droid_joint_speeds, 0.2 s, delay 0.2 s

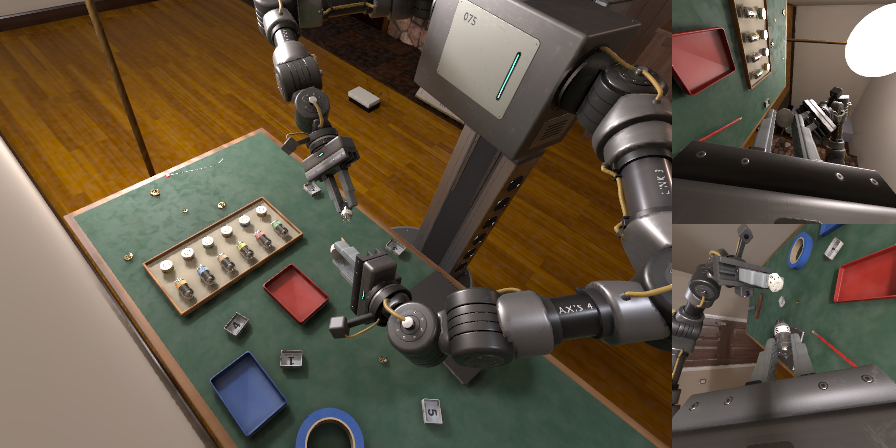R joints 82 24 -100 106 -15 -2 -42, 501 92 982, 9 90 -44, 48 -42 -77, 21. L joints 81 51 -101 85 -17 50 142, 574 193 981, -1 -95 -31, -15 -30 94, 24. Torso joints 723. Camera 828 490 1521, -40 -51 -76, -85 51 10

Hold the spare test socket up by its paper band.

[0.16, -0.35, -0.13, -0.32, -0.24, -0.33, -0.19, 0.89, 0.33, -0.33, -0.31, -0.45, -0.32, -0.18, -0.34, 0.87, 0.001]
